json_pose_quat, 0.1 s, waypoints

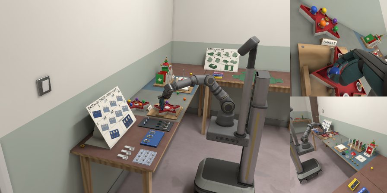R 538 163 849, -1 1 -100, 59 -80 -1, 16, tips 13 24 104, 20 52 105, 6 53 105. Base. Camera 26 1868 1640, 34 -87 -37, -93 -36 -1
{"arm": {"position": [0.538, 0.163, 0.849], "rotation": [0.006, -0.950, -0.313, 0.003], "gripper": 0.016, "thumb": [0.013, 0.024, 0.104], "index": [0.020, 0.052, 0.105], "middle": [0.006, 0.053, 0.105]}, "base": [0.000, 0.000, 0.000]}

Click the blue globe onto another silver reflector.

{"arm": {"position": [0.538, 0.163, 0.835], "rotation": [0.001, -0.948, -0.319, 0.002], "gripper": 0.001, "thumb": [0.017, 0.054, 0.090], "index": [0.017, 0.036, 0.099], "middle": [0.004, 0.039, 0.098]}}
